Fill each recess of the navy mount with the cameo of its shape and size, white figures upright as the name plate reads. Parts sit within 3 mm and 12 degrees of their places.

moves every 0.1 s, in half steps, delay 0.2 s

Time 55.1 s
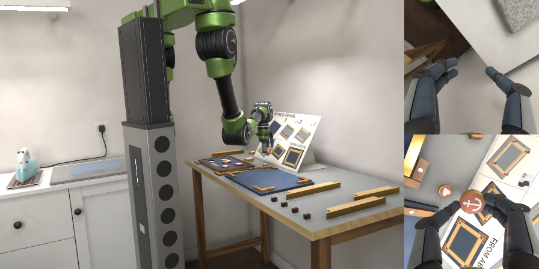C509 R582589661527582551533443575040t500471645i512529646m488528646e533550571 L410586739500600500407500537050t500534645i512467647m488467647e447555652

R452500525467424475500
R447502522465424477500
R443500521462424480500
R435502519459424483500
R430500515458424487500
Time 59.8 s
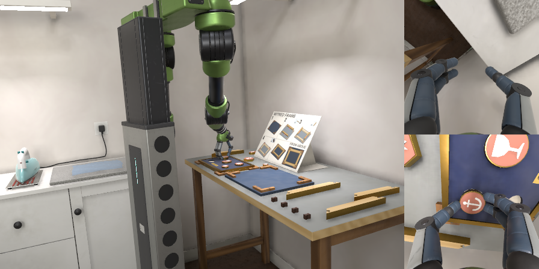C509 R526603701500600500421500438040t500471645i512529646m488528646e514531604 L410586739500600500407500537050t500534645i512467647m488467647e447555652

R499500496t500506499i500494499m500495499 L526498496500506500500
Rt500501500i500499500m500499500 L556498498500512500500
Rt500499500i500502500m500502500 L594496497500520500500
R501498496t500497500i500503500m500503500 L619496495500524500500
R500494498t500496500i500504500m500504500 L635496495500528500500
R500488498t500495500i500505500m500505500 L644498495500530498500
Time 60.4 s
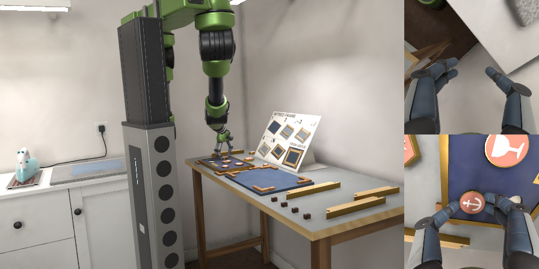C509 R525603701500600500421500438043t500470645i512530647m488530647e514531604 L419586739499600500410500543050t500534645i512467647m488467647e449555651

R499474498 L646498493500532498500
R501460494i500502500 L646496493500532498500
R510444484500504500500m500501500 L644496493500532498500
R524434469500506500500t500499500 L644498493500530498500
R541440451500512500500 L646500493500530498500
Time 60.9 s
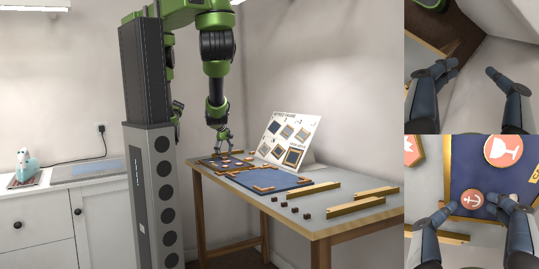C509 R526600701500600500421500438053t500465645i512535646m488535646e514532604 L447585739499600500421499561050t500534645i512467647m488467647e454556646

R558456434500516500500 L646500493500530498500
R575468416500520500500 L646500493499532498500
R586474402500524500500 L646500495499532498500
R596476390500526500500 L646502495499532498500
R597478386498526500500 L646504495500530498500
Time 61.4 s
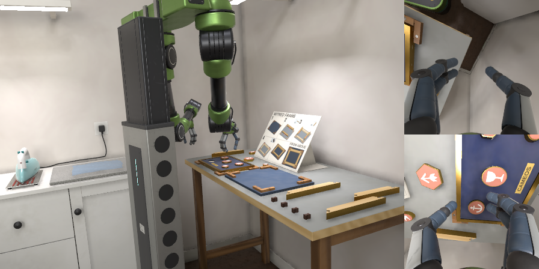C509 R536590690500600501416500446053t500464645i512535646m488535646e517539595 L475586738499600500435500576050t500534645i512467647m488467647e458556647

R599480385498526500500 L644504493500530498500
R599482385498528500500 L644504493500530498500
R599484385498528500500 L646506493500532498500
R599488385498528500500 L646508493500532498500
R601490385498528500500 L646508495500532498500
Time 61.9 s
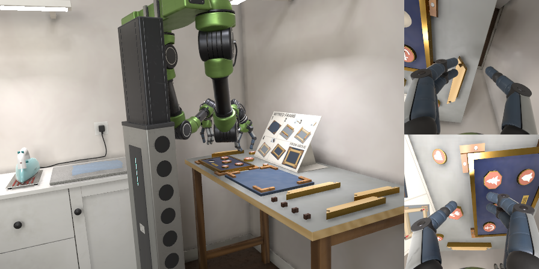C509 R555586669500600501408500462053t500464645i512535646m488535646e522548580 L504587738499600500452500588050t500534645i512467647m488467647e466554652

R601494383500528500500 L646508495500530498500
R601496383500528500500 L644508495500530498500
R599500385498528500500 L644508493500530498500
R596502388498526500500 L644510493500530498500
R590504397499524498500 L644510493500530498500
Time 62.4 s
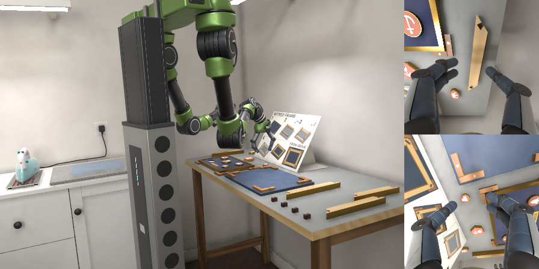C509 R575585647499600501402499480053t500464645i512535646m488535646e526553567 L533589738499600500472500596050t500534645i512467647m488467647e478550658

R576504410499522498500 L638510493500530498500
R562504427500518498500 L629508495500528498500
R544502447500514500500 L611508495500524498500
R530502464 L590506496500520498500
R516500479 L563504495500514498500
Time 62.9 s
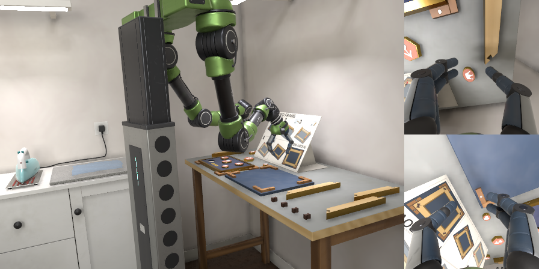C509 R592586629499600500400500495053t500464645i512535646m488535646e528554559 L560591737499600499491501600050t500534645i512467647m488467647e493541664

L542502496500510498500
L521500497
hold
hold
hold
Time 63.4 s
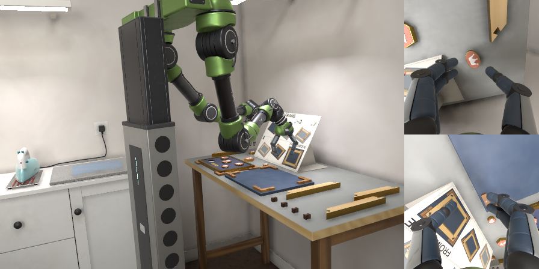C509 R595586625499600500400499498053t500464645i512535646m488535646e528555557 L571592737500600499500501600050t500534645i512467647m488467647e502535667

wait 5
R498498500 L498498500
L498498501
hold
hold
hold
hold
L502524499500502500500
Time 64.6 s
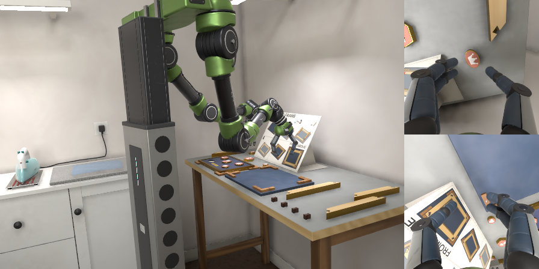C509 R594586626499600500400499498053t500464645i512535646m488535646e528555557 L571593737500600499500501600050t500534645i512467647m488467647e502535668

L504550501
L504568501
L502564500502502500500
L500552500
L499538498
L499522498
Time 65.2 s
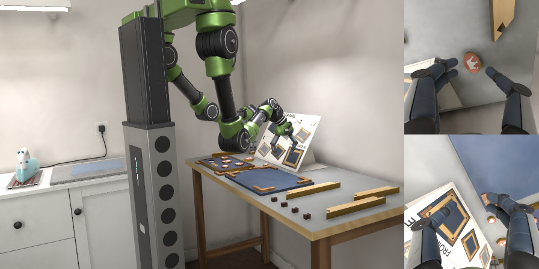C509 R594586626499600500400499498053t500464645i512535646m488535646e528555557 L572601738500600499501501600050t500534645i512467647m488467647e503533669

hold
L499502498
hold
hold
hold
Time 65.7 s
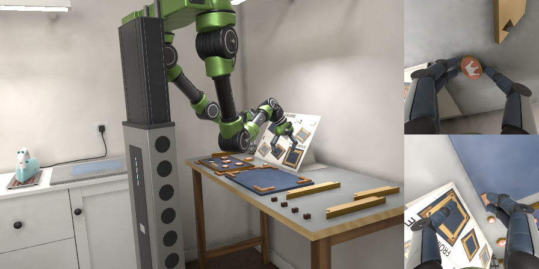C509 R594586625499600500400499498053t500464645i512535646m488535646e528555557 L572606738500600500501500600050t500534645i512467647m488467647e504533669

hold
Lt500496500i500505500m500505500
hold
Lt500496500i500505500m500505500
Lt500496500i500505500m500505500
Lt500496500i500505500m500505500
Lt500496500i500505500m500505500
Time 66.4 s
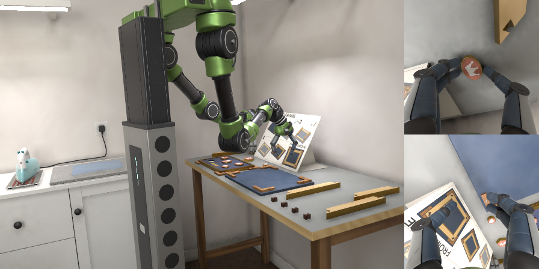C509 R594586626499600500400499498053t500464645i512535646m488535646e528555557 L572606738500600500501500600041t500531645i512472647m488472647e504533669

Lt500496500i500502500m500505500
Lt500501500i500500499m500505500
Lm500505500
Lt500498499i500503499m500502499
Lt500491498i500506499m500504498
Lt500488497i500508499m500505498
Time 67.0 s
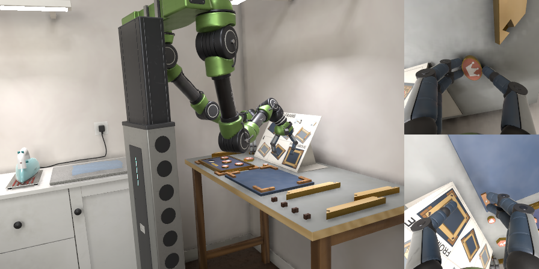C509 R594586626499600500400499498053t500464645i512535646m488535646e528555557 L572606738500600500501500600035t500529645i512475646m488479647e504533669

L499490498t500491498i500506499m500505499
L499476498t500491498i500508498m500506498
L497454497500494500500m500507498
L491428494500486500500
L483420485500468500500t500491498i500509498
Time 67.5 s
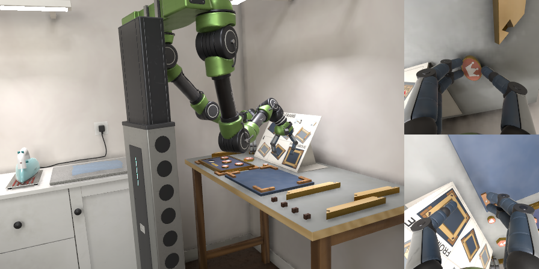C509 R594586626499600500400499498053t500464645i512535646m488535646e528555557 L572606738500600500501500600032t500526645i512476647m488479647e504533669

L471428476500446500500
L462448470500428500500t500489497i500510497m500508497
L459468467500418502500t500488497i500511497m500509497
L457482467500414502500
L457488467500414502500
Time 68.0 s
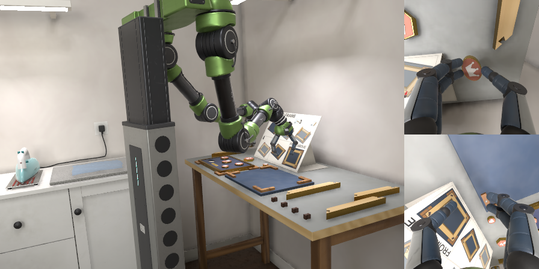C509 R594586625499600500400499498053t500464645i512535646m488535646e528555557 L568593735500600500478500597031t500526645i512476646m488479646e502535667

L455492466500414502500
L453492466500414502500
L461494476501414496500
L474496489507416487500
L490498506512420476500
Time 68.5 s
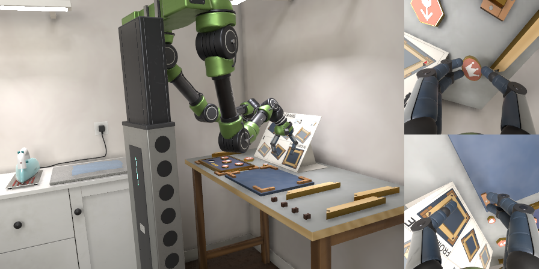C509 R594586626499600500400499498053t500464645i512535646m488535646e528555557 L560590729500600500428500570031t500526645i512476646m488479646e502535666

L503500519516424469500
L512502526516428463500
L514502528515428458500
L511502523511428457500
L508500518507426456500
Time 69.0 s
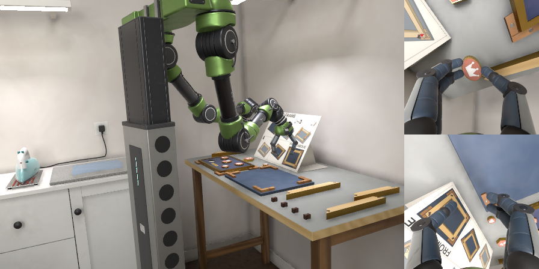C509 R594586626499600500400499498053t500464645i512535646m488535646e528555557 L559590730513599511403511523031t500526645i512476646m488479646e500537667

L505496514502426457500
L502496507496424458500
L498496500491424461500
L493496496487424462500
L488496489484424465500
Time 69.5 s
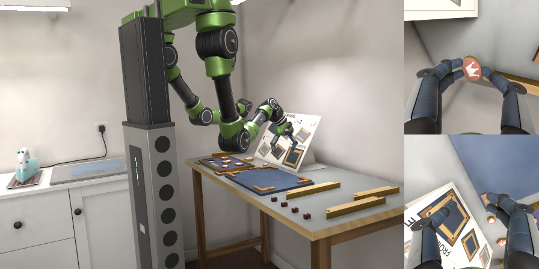C509 R594586626499600500400499498053t500464645i512535646m488535646e528555557 L561591734531591527410538476031t500526645i512476646m488479646e494540667

L485494484479424468500
L479496476474422471500
L476494471471424474500
L468496465468424478500
L462494462466424479500
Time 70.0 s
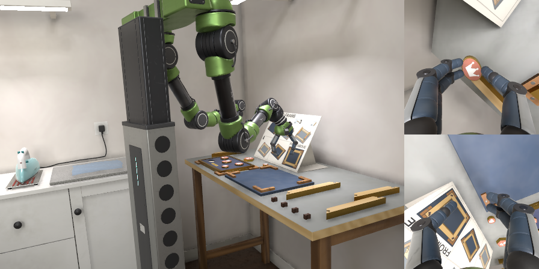C509 R594586626499600500400499498053t500464645i512535646m488535646e528555558 L560590733536586535446550433031t500526645i512476646m488479646e488544665

L454496453461424484500
L447496448458426487500
L438496441457426491500
L428496434455428497500
L415498427456428501500
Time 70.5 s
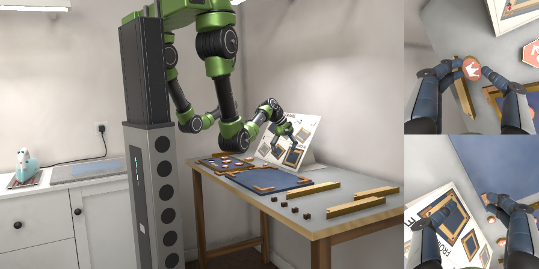C509 R594586626499600500400499498053t500464645i512535646m488535646e528555558 L552589725530590532494535407031t500526645i512476646m488479646e480549660

L403498420455428507500
L391500415458428512500
L384502411461430517500
L385504409466432520500
L387506410470434521500
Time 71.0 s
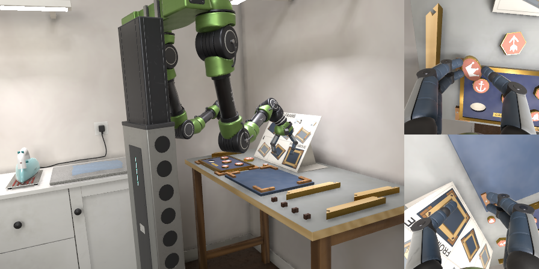C509 R594586626499600500400499498053t500464645i512535646m488535646e528555558 L535589711517597516541508409031t500526645i512476646m488479646e468554651

L398508421477430519500i500512496m500508498
L417506436484424513500
L438506451492420506500
L452504461497422503500
L462504470500430502500
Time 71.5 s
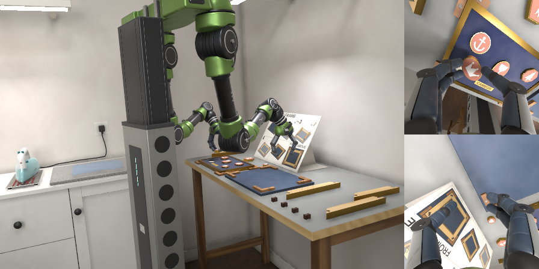C509 R594586626499600500400499498053t500464645i512535646m488535646e528555558 L514591694501600501578500438031t500526645i512476646m488479646e455557634

L469504476500440500500
L476502482502454500500
L483502487502468500500
L488500491502480500500
L493500494
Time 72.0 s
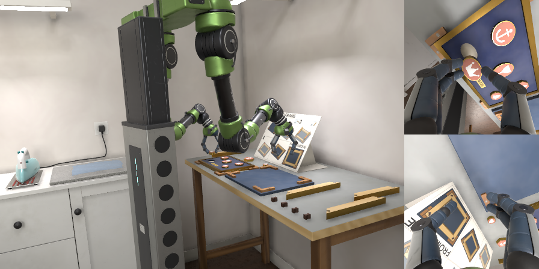C509 R594586625499600500400499498053t500464645i512535646m488535646e528555558 L507592689500600499598500479031t500526645i512477646m488479646e447556620

hold
hold
hold
hold
hold
hold
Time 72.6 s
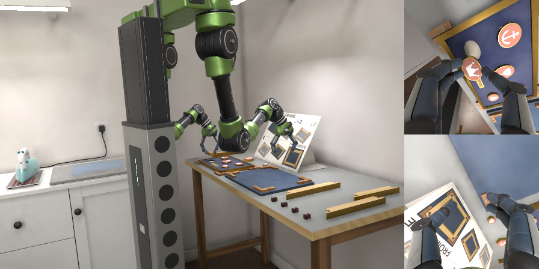C509 R594586626499600500400499498053t500464645i512535646m488535646e528555558 L505592688499600500599501488031t500526645i512477646m488479646e445556617

L499518512500494500500
L500536525500488500500
L501546529500486500500
L502546525500488500500
L500540515
L499532506
L498524500
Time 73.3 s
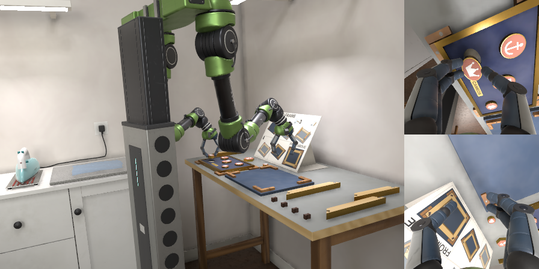C509 R594586626499600500400499498053t500464645i512535646m488535646e528555558 L506598692499600499600501494031t500526645i512477646m488479646e446556619

L499516498
L499510498
hold
hold
hold
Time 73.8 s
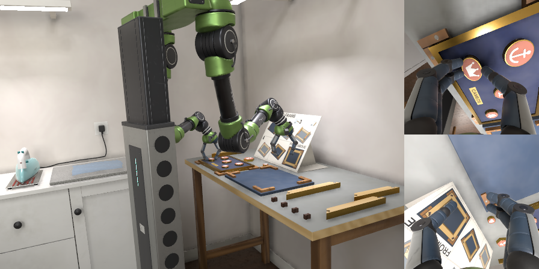C509 R594586625499600500400499498053t500464645i512535646m488535646e528555558 L506603692499600500600501495031t500526645i512477646m488479646e446556619

hold
Lt500494499i500506498m500504499
L499500498t500499500i500501500m500500501
Lt500501500i500499500m500498500
L498498500t500503500i500497500m500497500
L498494500t500504500i500496500m500496500
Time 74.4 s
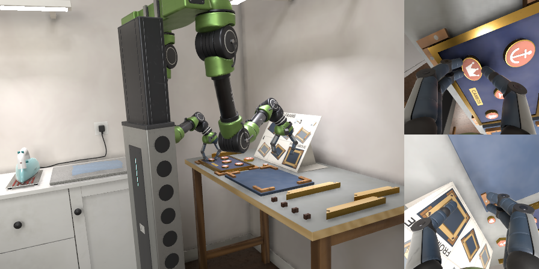C509 R594586625499600500400499498053t500464645i512535646m488535646e528555558 L506603692499600500600501495033t500527645i512476646m488479647e446556618

L500488500t500506500i500494500m500491500
L500476498
L500462498t500502500
L502440492
L508424484
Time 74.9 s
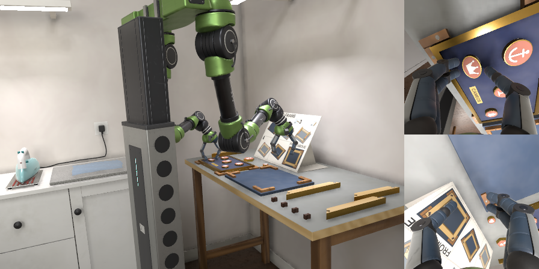C509 R594586626499600500400499498053t500464645i512535646m488535646e528555558 L506602692499600499600501495046t500533645i512470646m488470647e446556619

L523414456
L538416429
L548426407
L552440400
L548456407
